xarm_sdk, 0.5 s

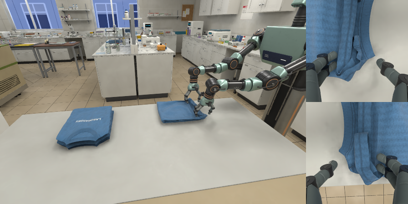R 643 -88 835, 0 22 -98, 100 0 0, 80, tips 0 -49 146, 12 48 147, -12 48 146. L 643 99 838, 0 -22 -98, -100 0 0, 80, tips 0 49 146, 12 -48 147, -12 -48 147. Base. Camera 1102 918 1412, -12 -87 -48, -99 14 -1
right.set_servo_cartesian([643.3, -87.9, 835.4, -179.9, -12.8, 89.8])
right.set_gripper_position(537)
right.move_thumb(0.0, -49.1, 145.6)
right.move_index(11.5, 47.6, 146.7)
right.move_middle(-11.5, 47.7, 146.5)
left.set_servo_cartesian([643.4, 99.1, 838.3, -179.8, -12.8, -90.2])
left.set_gripper_position(539)
left.move_thumb(0.0, 49.2, 145.6)
left.move_index(11.5, -47.6, 146.8)
left.move_middle(-11.5, -48.2, 146.9)
base.move(0.0, 0.0, 0.0)

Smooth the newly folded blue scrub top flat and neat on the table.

right.set_servo_cartesian([618.6, -89.5, 834.5, -179.8, -13.8, 89.8])
right.set_gripper_position(541)
right.move_thumb(0.0, -49.4, 145.6)
right.move_index(11.5, 47.9, 146.7)
right.move_middle(-11.5, 47.9, 146.5)
left.set_servo_cartesian([619.1, 99.0, 837.6, -180.0, -13.7, -90.2])
left.set_gripper_position(543)
left.move_thumb(0.0, 49.4, 145.6)
left.move_index(11.5, -48.2, 146.8)
left.move_middle(-11.5, -48.4, 146.9)
base.move(-0.1, 0.0, 0.0)
